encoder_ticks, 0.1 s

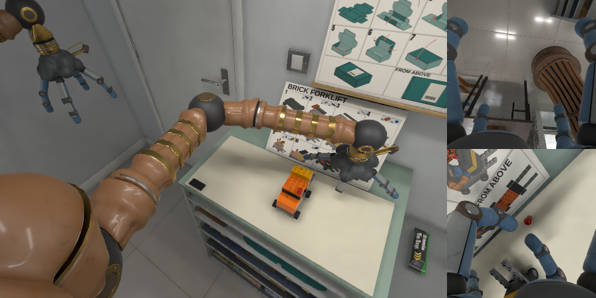R joints 33 84 95 93 115 80 -73, 288 -950 70, 20 -26 -95, -54 77 -32, 23, tips 0 -22 162, 146 0 157, 0 21 163, -146 0 157. L joints 3 104 -85 64 -79 100 -28, 745 -120 334, 0 0 -100, 0 -100 0, 195, tips 0 110 179, 110 0 179, 0 -110 179, -110 0 179. Torso joints 307. Base. Camera -73 -448 748, 69 -14 -71, -29 -95 -9
2418,3009,3126,3103,3351,2962,1215,23,0,-22,162,146,0,157,0,21,163,-146,0,157,2084,3235,1077,2774,1148,3188,1731,195,0,110,179,110,0,179,0,-110,179,-110,0,179,307,0,0,2048

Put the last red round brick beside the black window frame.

2415,2995,3139,3105,3376,2945,1205,23,0,-22,162,146,0,157,0,21,162,-146,0,157,2084,3236,1077,2774,1148,3189,1731,195,0,110,179,110,0,179,0,-110,179,-110,0,179,307,0,0,2048
